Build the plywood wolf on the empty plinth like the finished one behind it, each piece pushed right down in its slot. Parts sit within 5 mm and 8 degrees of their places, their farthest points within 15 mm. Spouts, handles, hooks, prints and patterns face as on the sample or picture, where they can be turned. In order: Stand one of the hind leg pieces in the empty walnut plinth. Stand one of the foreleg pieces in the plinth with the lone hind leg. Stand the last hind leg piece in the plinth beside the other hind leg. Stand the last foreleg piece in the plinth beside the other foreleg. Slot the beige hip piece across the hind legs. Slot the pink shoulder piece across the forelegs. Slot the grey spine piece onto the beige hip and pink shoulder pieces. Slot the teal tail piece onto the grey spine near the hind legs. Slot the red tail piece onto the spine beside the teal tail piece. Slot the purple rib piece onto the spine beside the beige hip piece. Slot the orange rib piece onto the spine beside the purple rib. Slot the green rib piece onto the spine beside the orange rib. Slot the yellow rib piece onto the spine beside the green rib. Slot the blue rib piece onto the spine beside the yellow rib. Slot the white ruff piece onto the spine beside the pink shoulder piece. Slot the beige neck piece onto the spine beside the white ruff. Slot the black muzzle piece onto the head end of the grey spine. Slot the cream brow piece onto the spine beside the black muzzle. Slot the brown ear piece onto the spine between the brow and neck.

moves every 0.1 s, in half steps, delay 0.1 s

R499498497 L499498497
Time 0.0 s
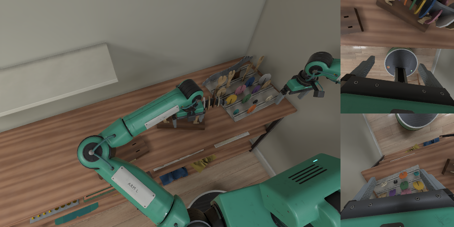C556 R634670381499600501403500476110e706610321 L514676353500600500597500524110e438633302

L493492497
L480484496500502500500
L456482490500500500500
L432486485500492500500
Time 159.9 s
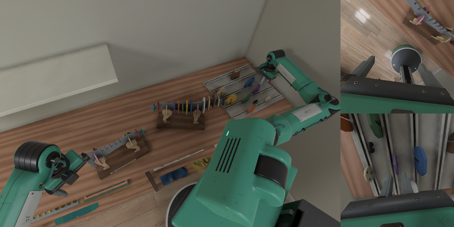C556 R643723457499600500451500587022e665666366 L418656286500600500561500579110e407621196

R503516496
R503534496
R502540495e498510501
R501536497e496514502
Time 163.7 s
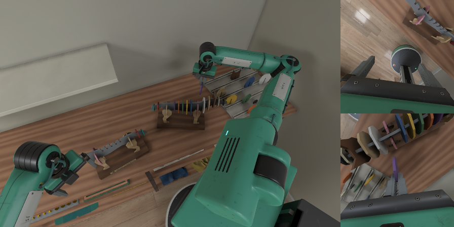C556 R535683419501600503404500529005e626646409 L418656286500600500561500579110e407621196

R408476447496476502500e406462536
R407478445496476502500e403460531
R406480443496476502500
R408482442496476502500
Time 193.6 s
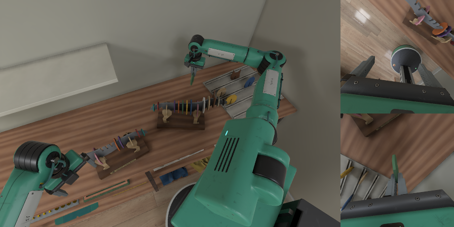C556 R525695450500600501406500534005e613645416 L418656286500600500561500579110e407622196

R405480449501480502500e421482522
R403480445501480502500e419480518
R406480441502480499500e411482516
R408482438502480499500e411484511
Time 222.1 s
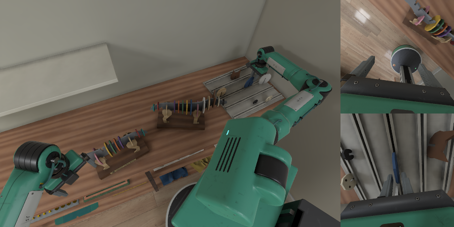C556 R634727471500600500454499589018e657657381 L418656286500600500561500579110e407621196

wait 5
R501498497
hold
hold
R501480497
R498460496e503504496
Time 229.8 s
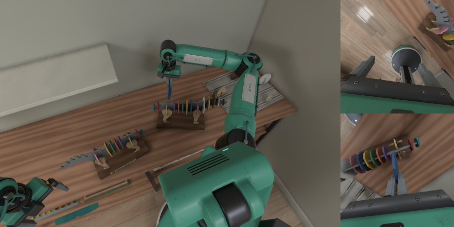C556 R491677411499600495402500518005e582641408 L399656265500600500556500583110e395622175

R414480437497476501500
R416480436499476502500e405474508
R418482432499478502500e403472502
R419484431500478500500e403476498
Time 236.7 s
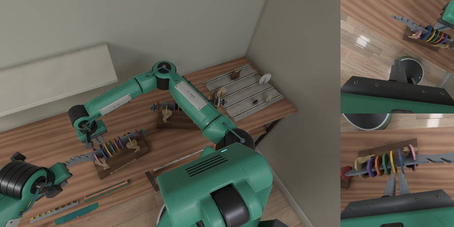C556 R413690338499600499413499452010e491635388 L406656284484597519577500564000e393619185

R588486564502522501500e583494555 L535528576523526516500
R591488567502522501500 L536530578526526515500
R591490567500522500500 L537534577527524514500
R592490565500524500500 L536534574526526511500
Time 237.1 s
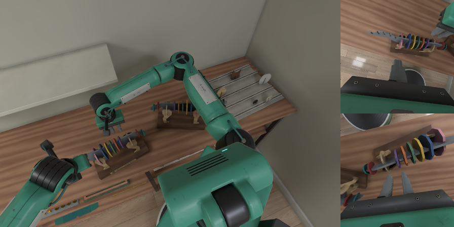C556 R432687352498600501406498466022e509633400 L413662301478589540588500547000e390621193

R590490564503524499500 L534532569524528510500e488530534
R591492563503522499500 L532532563525526508500
R591494563503522499500 L533532560525528506500
R593494563503522499500e605504519 L531530559525530506500
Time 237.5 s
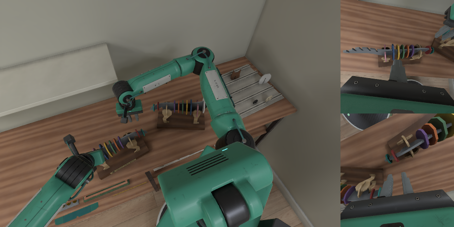C556 R451686366498600502401498484022e531634409 L420670317482578560596500529000e387628201

R592496561503520499500e606504512 L532530557524530504500
R592496559503520499500 L532532557525528502500
R594498560503520499500 L534532558525528502500
R592498559503518499500 L536532559526528500500
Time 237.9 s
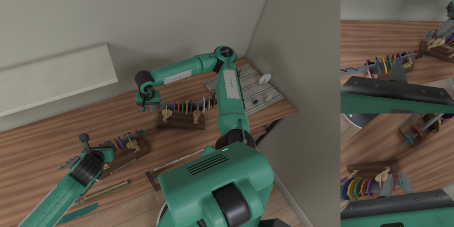C556 R471685380498600504400498499022e556636412 L427677330495566575600500507000e385639207

R595500558505518498500 L536536563527528498500
R594500555505516498500 L536536563527526498500e501568538
R594502555505516498500 L535536556525522498500e503562534
R596504556504516500500 L532538548523520497500
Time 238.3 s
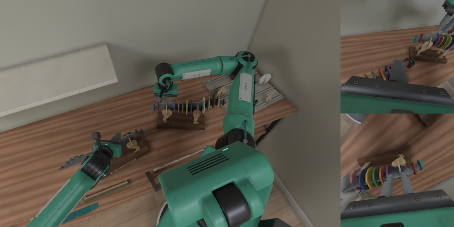C556 R492686393499600507401499512022e580641409 L435685344512550586599500486000e385653214

R597504554505516498500 L519538528514512497500
R595504551505514498500 L507532509505504498500
R595504551505516498500 L501520498
R595506551505516498500
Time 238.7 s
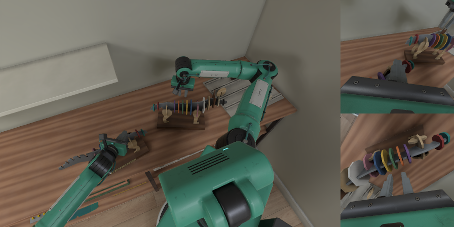C556 R513687406501599511403498524022e602647401 L438693350520543588598500478000e386663218

R597508552505518498500
R597508552505520498500e563528449
R597506552503520497500e555530452
R597506552503520497500e551526452
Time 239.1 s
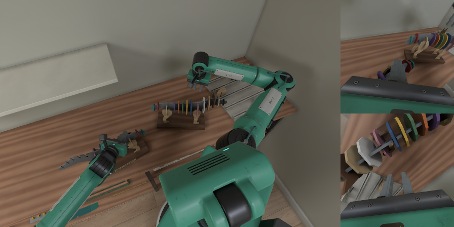C556 R534689418504599513407499537022e619653389 L438693350520543588598500478000e386664218

R596508550506522496500e543518455
R596508550506524496500e538518457
R598508550505524498500
R598510550505524498500
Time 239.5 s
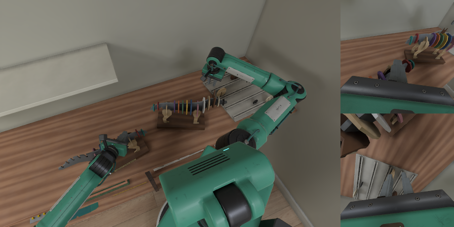C556 R556691430508599515415499552022e629659379 L438693350520543588598500478000e386664218

R600510551504526495500e527486468
R598508550504528495500e523484473
R597510548506528496500e516492478
R599512549506526496500e512502481
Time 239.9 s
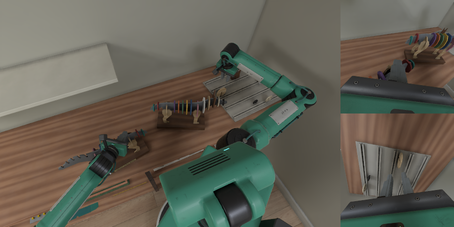C556 R578694441514598515427500569022e636658370 L438693350520543588598500478000e386664218

R600512547504524495500e507504488
R597514548504526495500e506498492 L501498498
R600516547504526495500e504494495
R598516546504524495500e499496502
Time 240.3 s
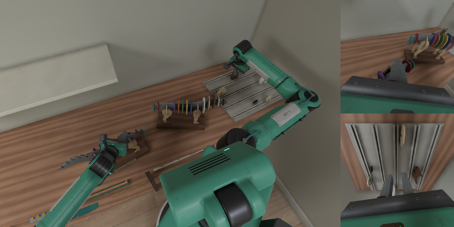C556 R599698452519597514442499581022e639658367 L438693350520543588598500478000e386664218

R598518546504522495500e494500508
R598520546504522495500e493494512
R597522543504522495500e490494518
R597524543503520493500e484500522
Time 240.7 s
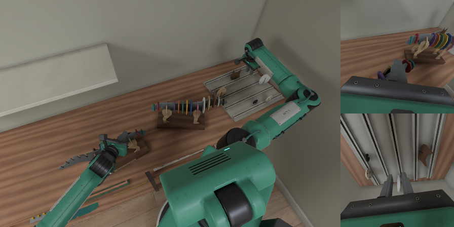C556 R621703462524596512457499590022e638657367 L438693350520543588598500478000e386664218

R599524544503520493500e479498528
R597526543504520495500e475492537
R596528541502518494500e469494543
R588526539502516494500e461498546
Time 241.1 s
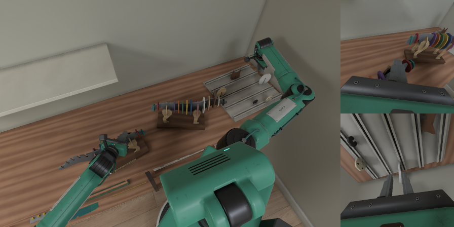C556 R643710472530595509472500596022e635656373 L438693350520543588598500478000e386664218

R571524532504514495500
R551522524503510497500
R527520514501506498500
R507518505501502498500
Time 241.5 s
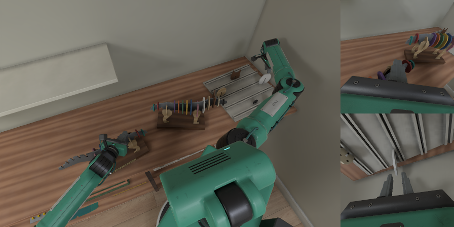C556 R657716478533594507481500598022e627656381 L438693350520543588598500478000e386664218

R500510500
R499502497
hold
hold
hold
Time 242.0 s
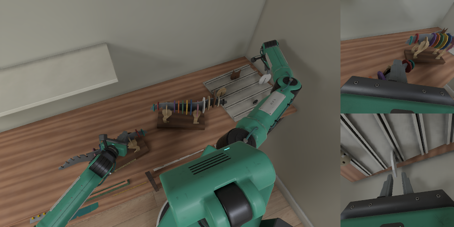C556 R657718479533594507481500598022e625656383 L438693350520543588598500478000e386664218

hold
R498496495
R494496493 L500498496
hold
L500498496
hold
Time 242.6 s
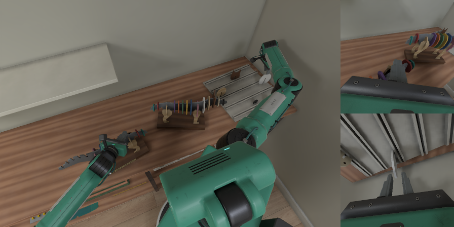C556 R657718479533594507481500598022e626656383 L438693350520543588598500478000e386664218

hold
R498506488
R496516483499500502500
R499530487
R499538493
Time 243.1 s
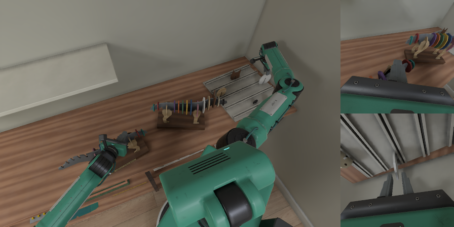C556 R656720477533594506481500598022e627656381 L438693350520543588598500478000e386664218

R499536497
R499526497e492514509
R502514496e494508504
Re496502505
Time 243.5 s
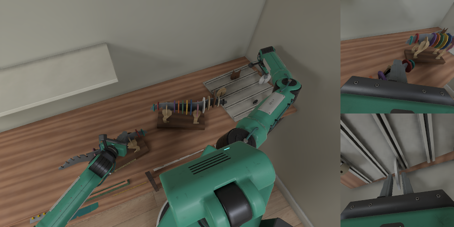C556 R656728477533594506481500598022e626658382 L438693350520543588598500478000e386664218

hold
R499496497502500501478
hold
hold
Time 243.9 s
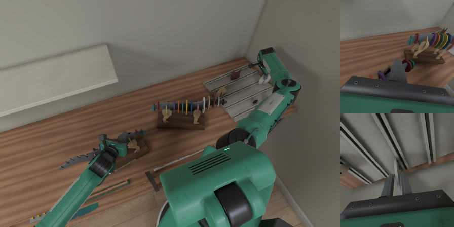C556 R656729477533594507481499598007e626658382 L438693350520543588598500478000e386664218

hold
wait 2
R498476495 L503502499
R494456493499502502500 L504508502
R475436487499506508500 L502510501
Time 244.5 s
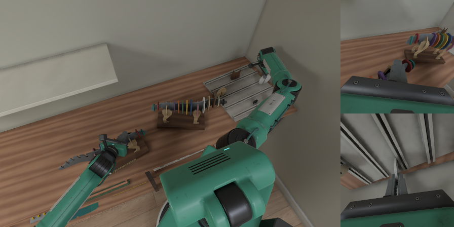C556 R656727477532594507481499598005e627658381 L438693350520543588598500478000e386664218

R454426480499510513500 L501508498
R438432472497512516500e516502483 L501510498
R428446465497512516500e516510483 L503510499
R416458462499512513500e518506479 L501506503
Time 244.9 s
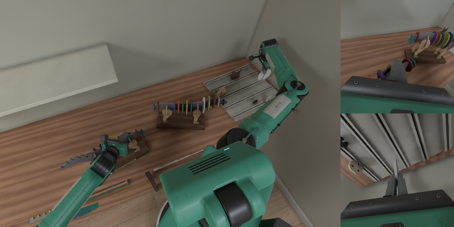C556 R647713473525597504487499599005e631656377 L438696350520543588598500478000e386666219

R407466458498512510500e516504478 L499506502500500500500
R400468455498512510500e512508481 L497504501
R397470452499512508500e509506489
R398474453498510506500e505504493 L500502496
